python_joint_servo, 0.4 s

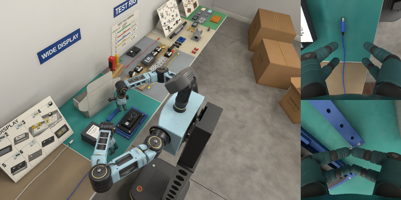R joints 69 30 -82 91 -109 88 -79, 484 -98 37, 1 0 -100, 76 -64 1, 0, tips 19 -8 108, 19 8 108, -19 7 108, -19 -6 108. L joints 98 72 -112 134 -98 78 -116, 345 241 82, 0 0 -100, -100 -2 0, 47, tips 19 32 131, 19 -32 131, -19 -32 131, -19 32 131. Torso joints 676. Base. Camera -96 766 1299, 26 -62 -74, -86 -49 11
right.servo_j([1.203, 0.523, -1.425, 1.596, -1.901, 1.532, -1.386])
right.gripper.move(0.000)
right.move_thumb(0.019, -0.008, 0.108)
right.move_index(0.019, 0.008, 0.108)
right.move_middle(-0.019, 0.007, 0.108)
right.move_ring(-0.019, -0.006, 0.108)
left.servo_j([1.716, 1.263, -1.954, 2.346, -1.717, 1.365, -2.032])
left.gripper.move(0.047)
left.move_thumb(0.019, 0.032, 0.131)
left.move_index(0.019, -0.032, 0.131)
left.move_middle(-0.019, -0.032, 0.131)
left.move_ring(-0.019, 0.032, 0.131)
torso.move(0.676)
base.move(0.000, 0.000, 0.000)

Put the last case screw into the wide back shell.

right.servo_j([1.209, 0.810, -1.459, 1.950, -1.861, 1.517, -1.902])
right.move_thumb(0.019, -0.007, 0.107)
right.move_index(0.019, 0.005, 0.106)
right.move_middle(-0.019, 0.004, 0.107)
right.move_ring(-0.019, -0.004, 0.107)
left.servo_j([1.716, 1.263, -1.954, 2.345, -1.718, 1.365, -2.033])
left.move_index(0.019, -0.031, 0.131)
left.move_middle(-0.019, -0.033, 0.131)
left.move_ring(-0.019, 0.033, 0.131)
